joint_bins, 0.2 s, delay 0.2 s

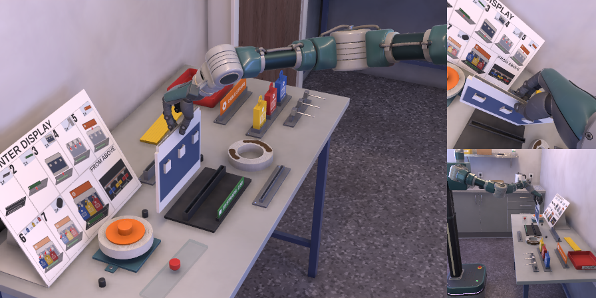R joints 70 14 -71 67 34 -71 58, 723 2 1024, 6 1 -100, 99 -8 6, 2, tips 14 37 125, 23 53 126, 5 54 125, -10 43 56, -22 42 51. Torso joints 801. Base. Camera 50 1245 1893, 34 -76 -55, -91 -41 0

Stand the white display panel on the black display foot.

121 148 131 152 126 125 132 0 128 128 128 128 128 128 128 128 128 128 128 128 128 128 128 128 128 128 128
